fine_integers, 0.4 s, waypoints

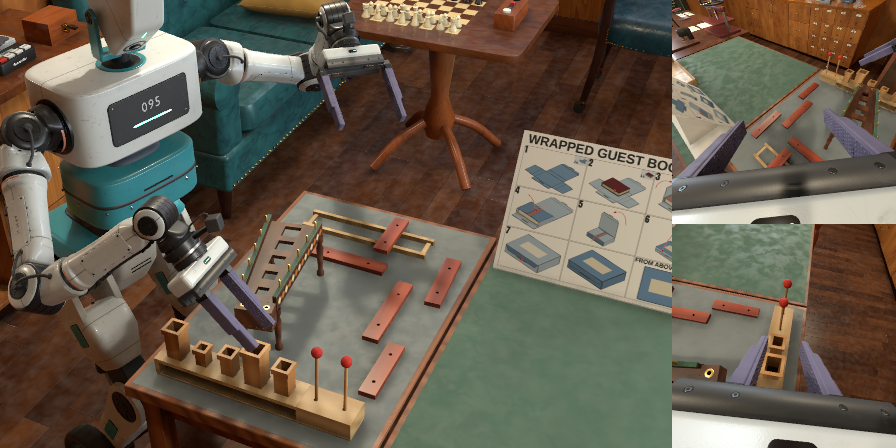R 647 -218 168, 66 20 -73, 30 -95 2, 52. L 477 304 306, 72 -42 -55, -46 -88 7, 128. Base. Camera 1513 -1022 1196, -54 63 -57, 76 64 -1
64656,-21764,16842,-27985,-4413,-11128,5201,47745,30382,30569,24735,-5606,13083,12800,0,0,0

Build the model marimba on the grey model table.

68239,-19480,13360,-28798,-3785,-9715,5201,50553,34603,27850,27459,-2404,11971,12800,-1,0,4
